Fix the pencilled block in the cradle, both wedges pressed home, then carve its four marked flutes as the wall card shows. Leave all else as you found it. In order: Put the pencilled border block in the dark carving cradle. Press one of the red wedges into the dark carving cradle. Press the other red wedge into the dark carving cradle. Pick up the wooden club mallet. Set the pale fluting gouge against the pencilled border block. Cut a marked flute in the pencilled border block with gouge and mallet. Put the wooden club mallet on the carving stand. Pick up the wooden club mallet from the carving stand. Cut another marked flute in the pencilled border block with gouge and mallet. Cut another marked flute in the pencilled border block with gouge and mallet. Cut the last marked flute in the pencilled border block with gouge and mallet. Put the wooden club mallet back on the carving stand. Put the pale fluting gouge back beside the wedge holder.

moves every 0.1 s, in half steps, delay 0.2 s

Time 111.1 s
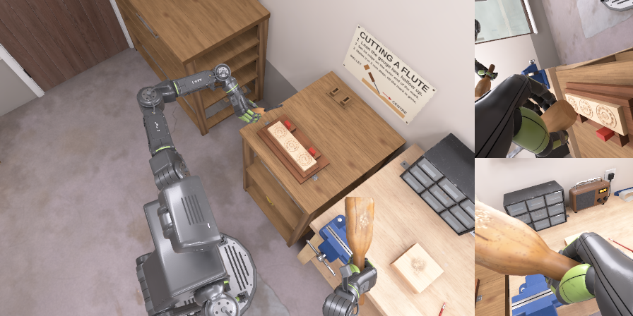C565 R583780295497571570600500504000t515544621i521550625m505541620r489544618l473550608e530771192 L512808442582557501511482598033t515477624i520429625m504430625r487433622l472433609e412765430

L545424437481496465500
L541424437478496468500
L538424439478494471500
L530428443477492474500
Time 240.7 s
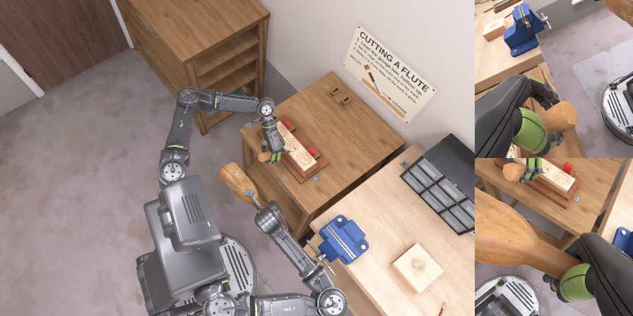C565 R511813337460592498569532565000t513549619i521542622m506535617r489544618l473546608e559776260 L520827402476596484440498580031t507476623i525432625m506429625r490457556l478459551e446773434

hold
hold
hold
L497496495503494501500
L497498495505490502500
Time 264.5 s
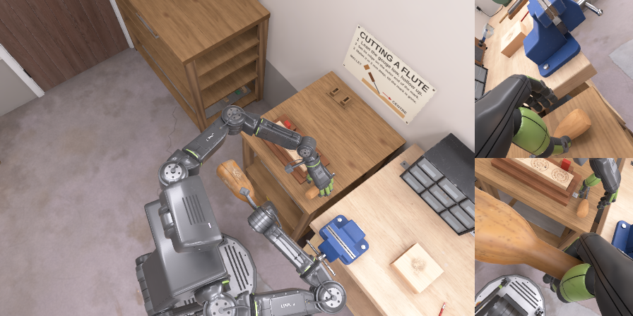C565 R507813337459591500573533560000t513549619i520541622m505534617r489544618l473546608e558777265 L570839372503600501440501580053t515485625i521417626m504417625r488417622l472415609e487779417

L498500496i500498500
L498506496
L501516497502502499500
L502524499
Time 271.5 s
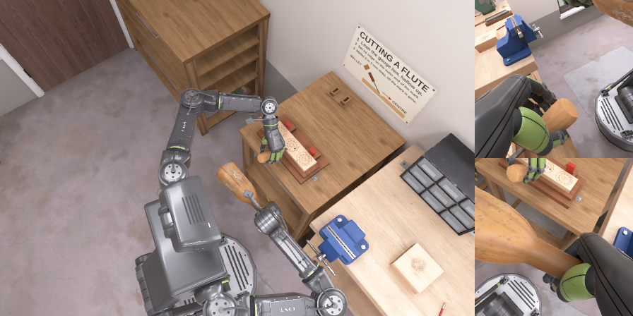C565 R510813336459591497568533566000t513549619i520542622m505535617r489544618l473546608e559777260 L520827402474594480448504585033t515477624i521429625m504430625r487433622l473432609e449775434

L501502497
L499504498
L498506496
hold
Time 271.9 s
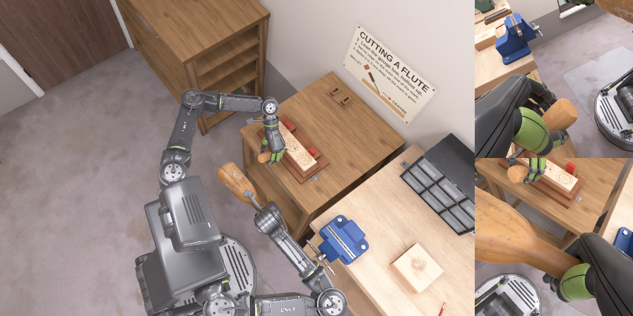C565 R510813336459591497568533566000t513549619i520542622m505535617r489544618l473546608e559777260 L520828402473594480448503585033t515477624i521429625m504430625r487433622l473432609e450775433

hold
hold
hold
L497492499
L495490503
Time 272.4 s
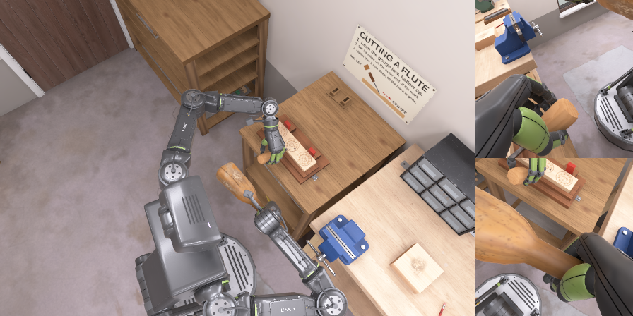C565 R510813336459591497568533566000t513549619i520542622m505535617r489544618l473546608e559777260 L520830402473594480448503585033t515477624i521429625m504430625r488433621l473432609e450776433

L494496501
L496502500t502464487
hold
hold
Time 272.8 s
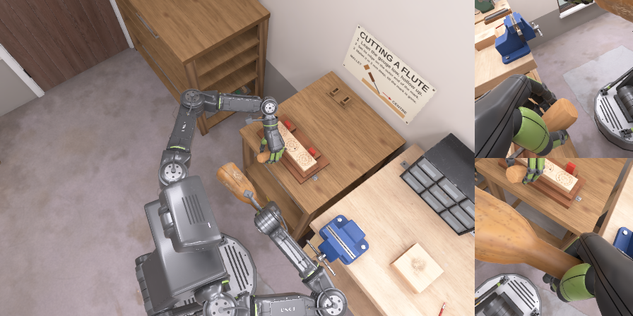C565 R510813336459591497568533566000t513549619i520542622m505535617r489544618l473546608e559777260 L519829403473594480448503585033t515477624i521429625m504430625r488433621l473432609e449775434

hold
R543528534499526494500
R587562569495552487500
R614576586493564483500
R602560575494552485500e482512564
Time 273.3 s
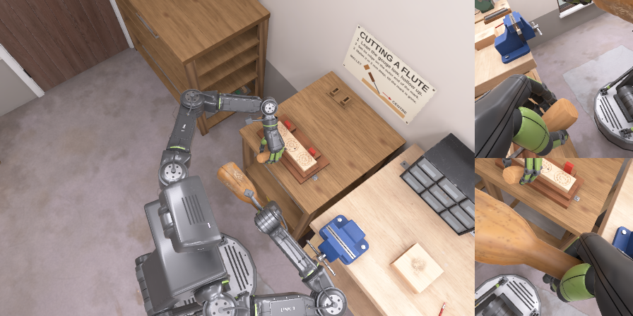C565 R513815338461592498572532561000t513549619i520541622m505535617r489544618l473546608e559778262 L519829403473594480448503585033t515477624i521429625m504430625r488434621l473432609e449776434

R510500506504508498500e498494505 Lt504464486
R426442435513472511500t510532482i497475481 L491494484498500501500t512460485i499516495m500508497r501505499
R396428413513462516500t510530482i496474480
R408440431514466513500 Lt507461486i499520494m500509497r500504499
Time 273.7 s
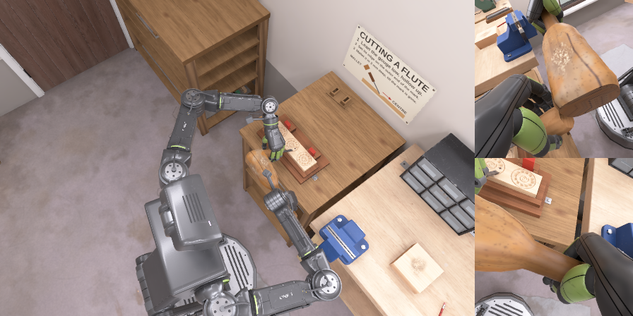C565 R528826352468595503587528541000t513549619i520540621m505534617r489544618l473549609e557780270 L520830405473594480448504585033t505480624i521433624m504431624r487432622l473432609e449775433

R444460460509480509500i496472479 Lt504463486i500522493r500505499
R466474480507486508500 Lt502463487i500523493
R486486491
R495492496505498504500
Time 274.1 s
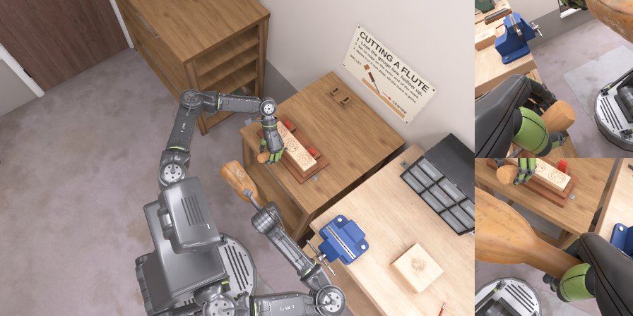C565 R510815337461592500572531562000t513550619i520541622m505535617r489544618l473546608e559778262 L519829402473594480448503585033t511478624i521429625m504430625r487432622l473432609e448775434

Lt504463486i499521493r501507498
hold
hold
L498490496501498502500t504463487r501507498
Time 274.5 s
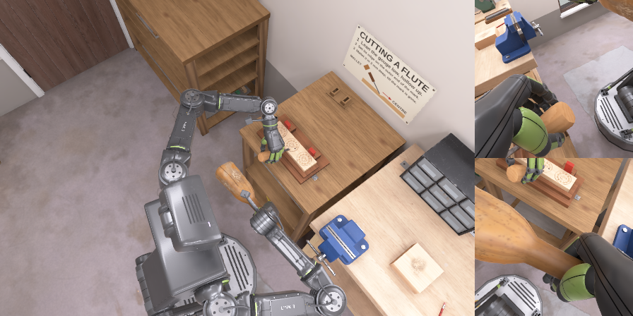C565 R508813336460592499570532564000t513550619i520541622m505535617r489544618l473546608e559778262 L519830403473594480448503585033t508478624i522431625m504430625r487432622l473432609e449775434

R499494498 L497486495500494504500
L498488492500492504500
L497492490499492503500
L497492490501492502500
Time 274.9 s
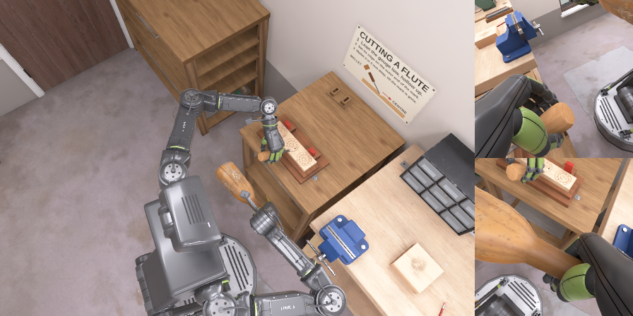C565 R508813336460592499570532564000t513550619i520541622m505535617r489544618l473546608e559778262 L519828403472594479446502584032t506478624i522431625m504430625r488430622l473432609e448775434

L497494490502492504500
L499500494t505464487i498519494m501511496
L498504496
L498504496
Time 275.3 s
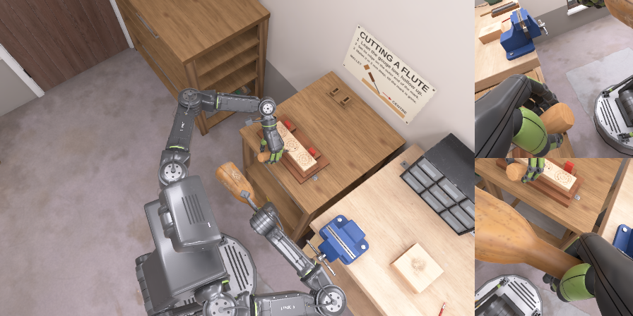C565 R508813336460592499570532564000t513550619i520541622m505535617r489544618l473546608e559778262 L519827401471593478441501581032t506478624i522431625m504430625r488430622l473432609e447774434

hold
hold
hold
L499492498501496502500
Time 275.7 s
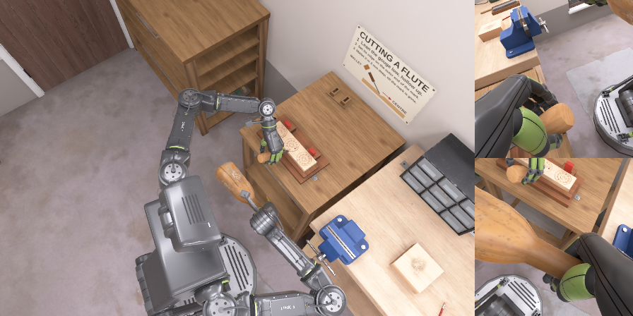C565 R508813336460592499570532564000t513550619i520541622m505535617r489544618l473546608e559778262 L519829401471593478440500580032t505478623i521432625m505430625r488430622l473432609e447775434

L499488498501494502500
L498488496503494501500
L498494496504492503500
L499496498504492503500
L498498496501494502500
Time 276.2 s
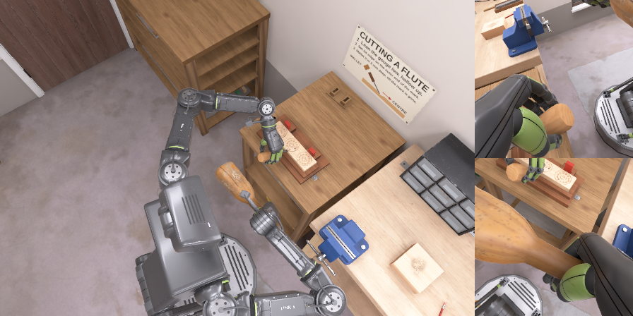C565 R508813336460592499570532564000t513550619i520541622m505535617r489544618l473546608e559778262 L519827401471593478438499578032t504478623i521432625m505430625r488430622l473432609e446774434

L498500496500496500500
L498504496
hold
L499500498
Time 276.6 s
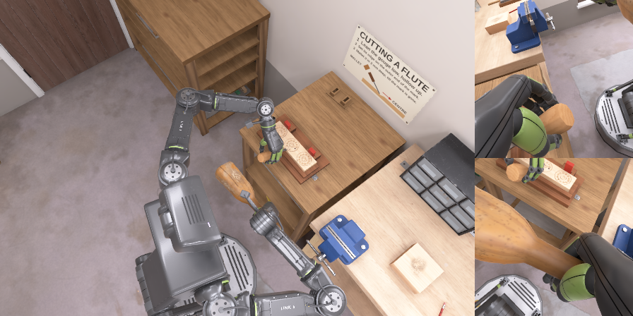C565 R508813336460592499570532564000t513550619i520541622m505535617r489544618l473546608e559778262 L519827401470593477434497575032t504478623i521432625m505430625r488430622l473432609e445774434

hold
hold
L497494499
L496490500
L497494499
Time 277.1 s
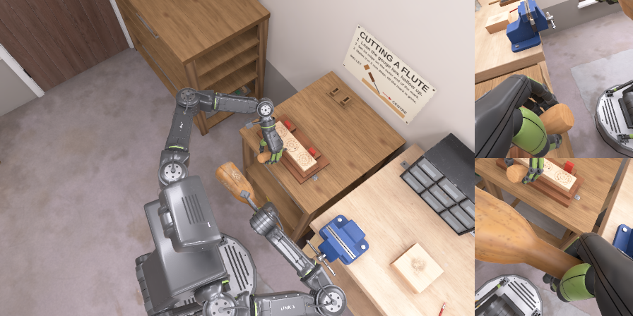C565 R508813336460592499570532564000t513550619i520541622m505535617r489544618l473546608e559778262 L519828401471593477434497575032t504478623i521432625m505430625r488430622l473432609e445774434

L497502499
hold
hold
hold
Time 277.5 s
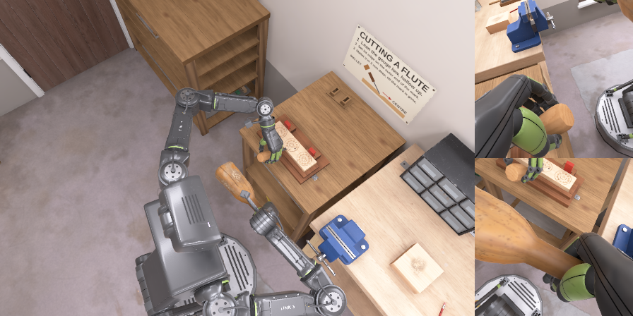C565 R508813336460592499570532564000t513550619i520541622m505535617r489544618l473546608e559778262 L518828402471593477434497575032t504478623i521432625m505430625r488430622l473432609e445774434

R549522535498524496500
R598550572491548491500
R625568589489560488500e487506559 L501498497501500502500
R604558571493548488500e485506556 L502498499
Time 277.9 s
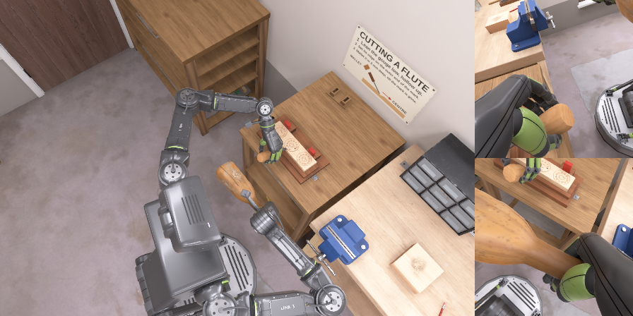C565 R511815338461592500574531560000t513550619i520541621m505535617r489544618l473546608e558778264 L518828402471593477434497575032t504478623i521432625m505430625r488430622l473432609e445774434

R510498501506506499500
R414434428516468512500t510531482i497476482 Lt522461488i500513495m499509497r500508498l500502500
R361404393518448520500t509530483
R393430424515458515500 Lt516461488i499516495r500506498
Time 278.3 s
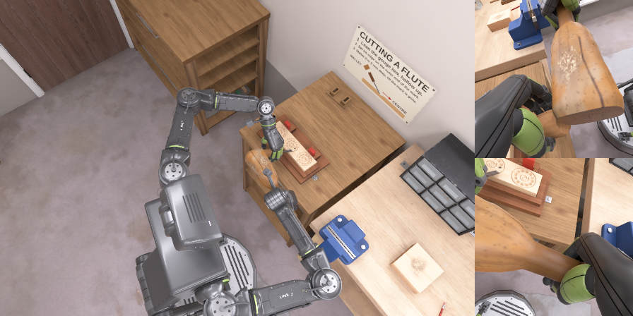C565 R527825352467594502587530540000t513549618i520539621m505534617r489544618l473549609e557779270 L519829403470593477434497575030t495478621i521436624m505431624r488428623l473432609e445774434

R457468466i497474481 Lt508462487i499520494
R494490497503498505500 Lt504462486m501510497r501503499l500499500
hold
Lt504463487
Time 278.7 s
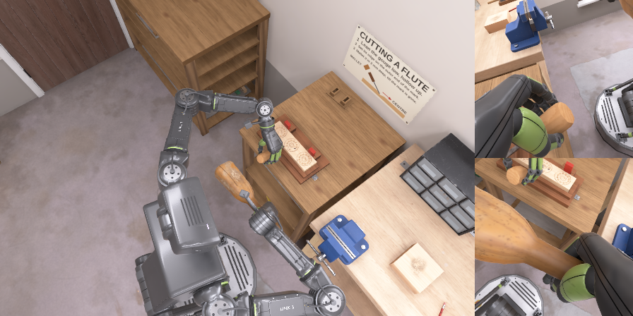C565 R507812335459591499570532563000t513550618i520540621m505535617r489544618l473546608e559777263 L518828401470593478434497575033t506478623i521431625m504430625r487430622l473434609e445774434

hold
Lt506465488m500511496l500501500
hold
L498494496500498500500
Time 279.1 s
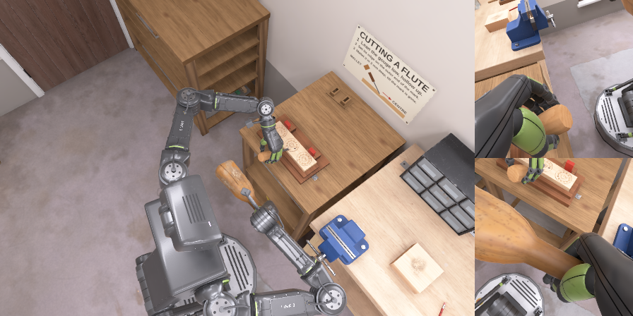C565 R507812336458591498570534563000t513550618i520540621m505535617r489544618l473546608e559777263 L519828402470593478434497575031t499477622i522433625m505430625r488427622l473433609e445774434

L497490495501496502500
L498488492502492504500
L497490490502492504500
L495494491502494504500t509465489i499517494l501501499
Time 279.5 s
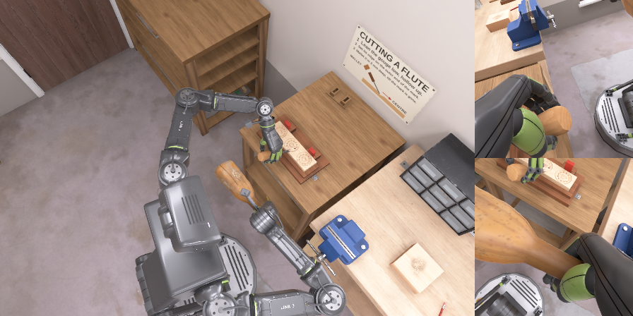C565 R507812336459591498570533563000t513550618i520540621m505535617r489544618l473546608e559777263 L518828402470593477433496574030t497477622i522434625m505430625r488427622l472433610e445774434

L497500495501496502500
L499504498
hold
hold
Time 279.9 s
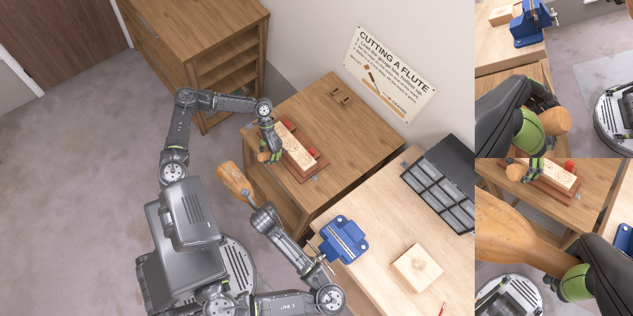C565 R507812336459591498570533563000t513550618i520540621m505535617r489544618l473546608e559777263 L518827400468592477430494571030t496477621i522435624m505430625r488426622l473433609e444773434

Lt509465489i498515494l501501500
hold
L500496496500498500500
L500492496503496501500
L499490494505492502500
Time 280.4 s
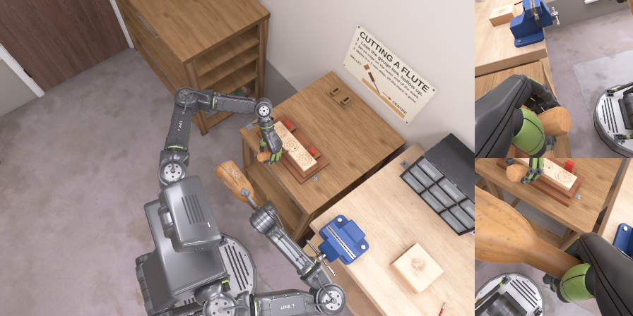C565 R507812336459591498570533563000t513550618i520540621m505535617r489544618l473546608e559777263 L518828401469592477429494571030t495477621i521435624m505430625r488426622l473432609e444774434

L499494494505490502500
L501496493504490503500
L502498495504492503500
L500500496504494500500
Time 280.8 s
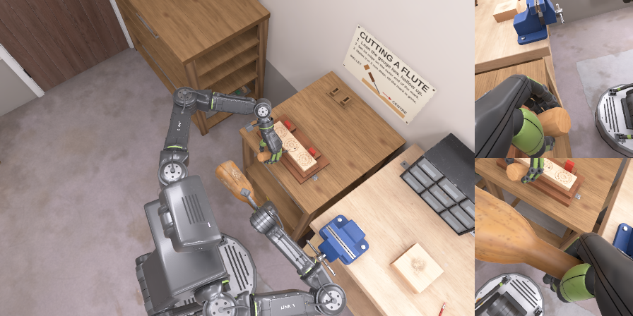C565 R507812336459591498570533563000t513550618i520540621m505535617r489544618l473546608e559777263 L518827400469592478426491566029t493477621i521436624m505430625r488426622l473432609e442773434

L498504496
L498504496500498500500
L498502496
hold
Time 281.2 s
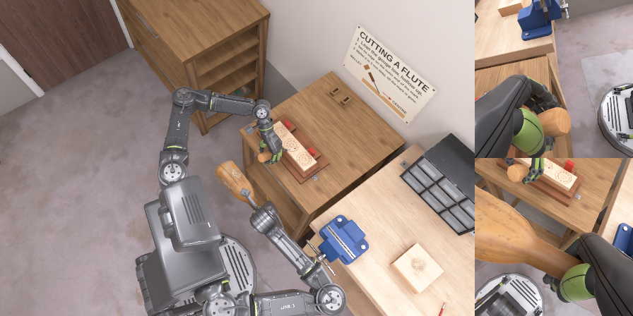C565 R507812336459591498570533563000t513550618i520540621m505535617r489544618l473546608e559777263 L518828400470593479423489563029t493477621i521436624m505430625r488426622l473432609e442773434

hold
L496494502
L494492506
L494496506
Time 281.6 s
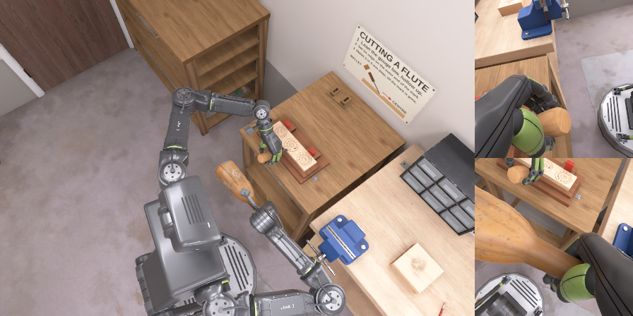C565 R507812336459591498570533563000t513550618i520540621m505535617r489544618l473546608e559777263 L518828400470593478423489563029t493477621i521436624m505430625r488426622l473431609e442773434

L495500503
L497502499
hold
hold
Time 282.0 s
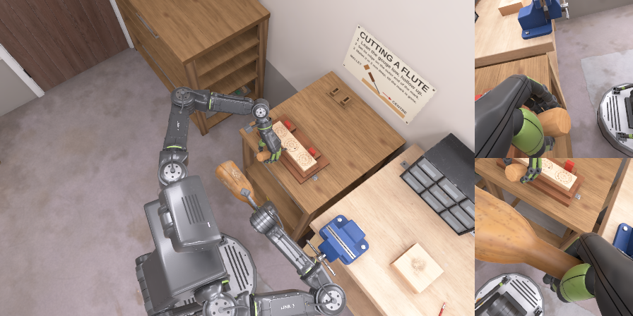C565 R507812336459591498570533563000t513550618i520540621m505535617r489544618l473546608e559777263 L517828401469593478423490563029t493477621i521436624m505430625r488426622l473431609e441773434

hold
R549528528499526494500 Lt512466490m500511496r500507498l499502500
R600562560494550485500e490510533
R625576576491560484500e487512548 L499498498
R607562567495550487500 Le503492501
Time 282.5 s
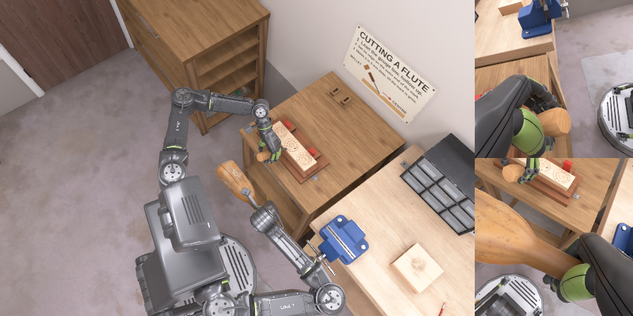C565 R511814338461592500575532558000t513550618i520540621m505535617r489544618l473546608e558778265 L517828401470593478423490563029t493477621i521436624m505430625r488426622l473431609e441773434

R509500504506506499500 Lr501506499l500503500
R414436433516468512500i497477483 Lt519467492i500512496l503505500
R357406395517448518500i497476482 Lt528464491m499509497r500505499l502503500
R390430423514458513500
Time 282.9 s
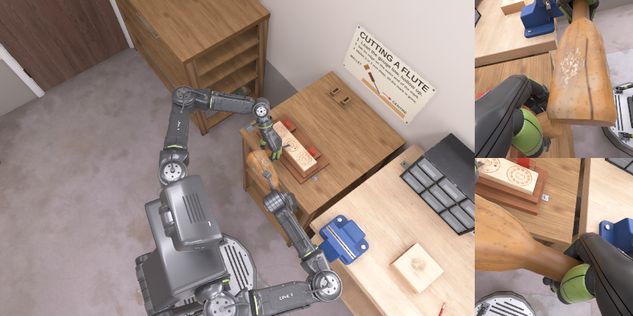C565 R527826350468595503588528538000t513549618i520539621m505534617r489544618l473549609e557780270 L518829402470593478423490563027t488476619i521437623m505431625r488426622l470429609e441772434

R453468468508482507500 Lt522463489i499515495
Lt514463488i498519494l500502500
Lt509463487
hold
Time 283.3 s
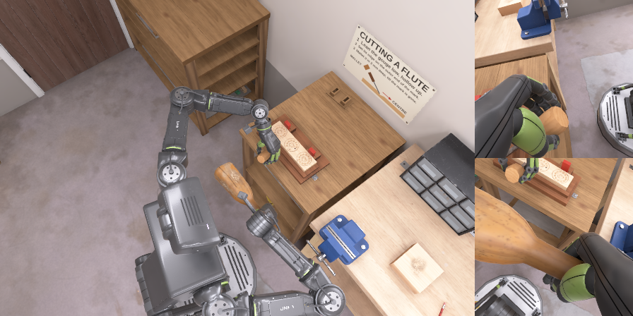C565 R506813334461592500572531562000t513550618i520540621m505535617r489544618l473546608e558778263 L516828401469593478423489563033t501478623i522431625m504429625r488429621l472432609e441772434

R497494495505500504500 Lt508464487i499521493m501511496r500502500
hold
Lt509465488m501512496
Lt509465489i499519494r500504499l501501500
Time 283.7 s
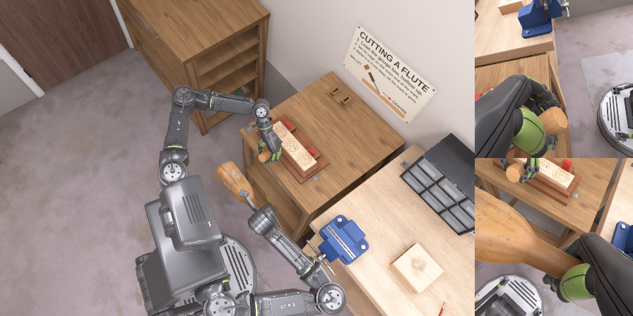C565 R507813335460592499572532562000t513550618i520540621m505535617r489544618l473546608e559778263 L517828401469592478423489563032t497477622i521432625m504429625r488428622l472433609e441772434

hold
Lt509466489i499517494l502504499
hold
hold
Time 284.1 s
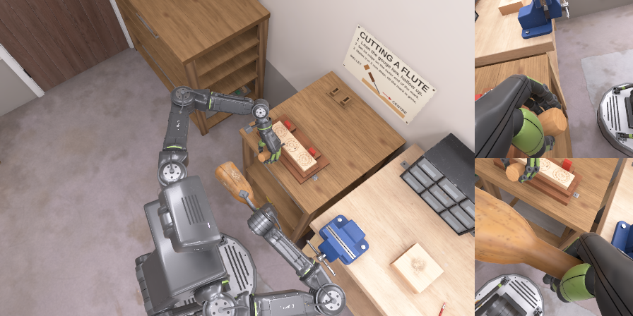C565 R507813335460591499572532562000t513550618i520540621m505535617r489544618l473546608e559778263 L517828401469593478423489562030t493476621i522434625m505429625r488426622l472431610e441772434

L502490495r501504499l501503500
L505480493502500499500
L509470488
L517462482503502496500
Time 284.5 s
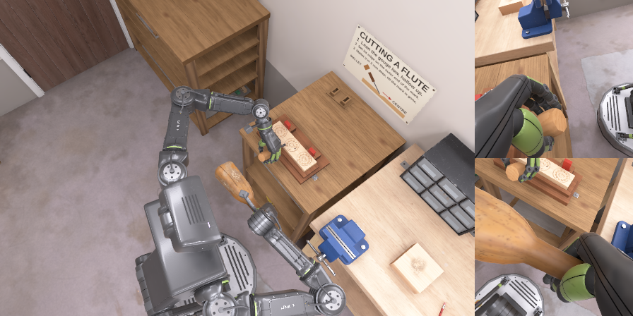C565 R507813335460591499572532562000t513550618i520540621m505535617r489544618l473546608e559778263 L517828401469593478423489562029t492476620i522435624m505429625r488426622l473431609e441772434

L532464471505502493500t512467491i498513495m500510496l502504499
L546472459507502492500
L560490447509502491500
L571506437511502487500m500510497l501503500
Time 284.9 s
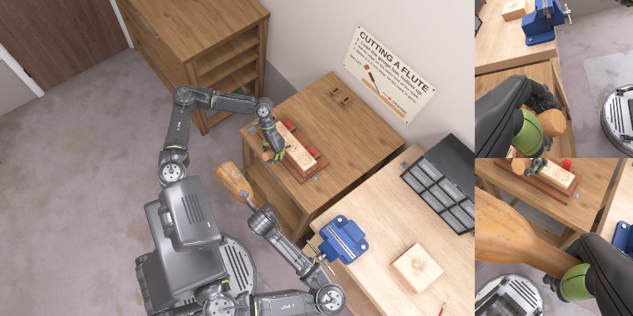C565 R507813335460591499572532562000t513550618i520540621m505535617r489544618l473546608e559778263 L522821398472594480423490563028t490476619i522436624m505430625r489425622l473430609e444770434

L578518430512502484500
L580522430512504484500e582502479
L574522435512504484500
L569520438510502485500
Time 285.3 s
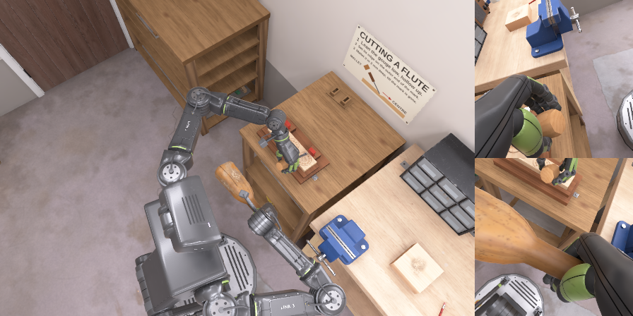C565 R507813335460591499572532562000t513550618i520540621m505535617r489544618l473546608e558778263 L537823386479597488423492563028t489476619i522437623m506430625r489425622l473429609e458771432

L562528446509500488500
L556536456508502489500
L544544472506502490500
L533550482505500493500
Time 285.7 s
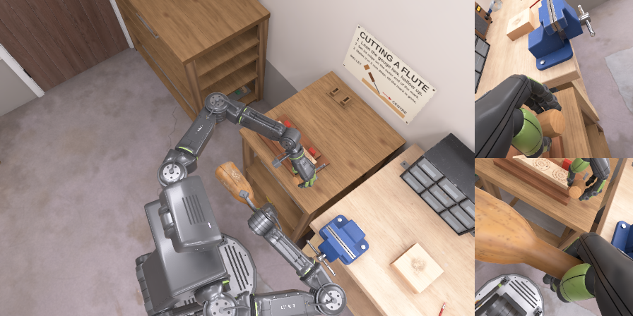C565 R507813335460591499572532562000t513550618i520540621m505535617r489544618l473546608e558778264 L552828373488599495424494564027t489476619i522437623m506430625r489425622l473429609e474772426

L527552488504500495500e530520479
L526552488503500496500
L522546490503500496500
L519538492503500496500
